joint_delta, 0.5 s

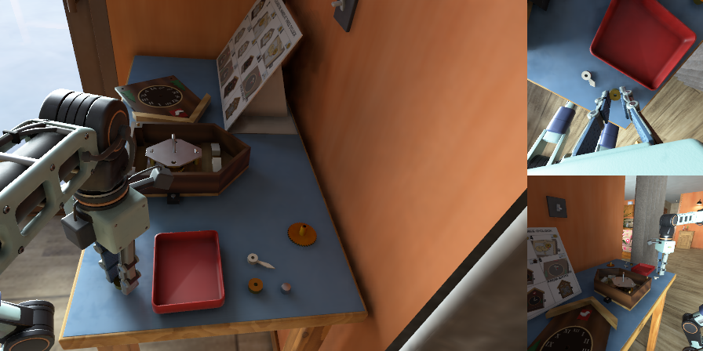R joints 69 88 84 132 -92 85 -154, 378 -28 26, -1 -1 -100, 61 -79 0, 22. Torso joints 359. Camera 426 -377 540, 32 68 -66, 94 -32 13

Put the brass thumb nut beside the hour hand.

R501513492502482502502514 T504
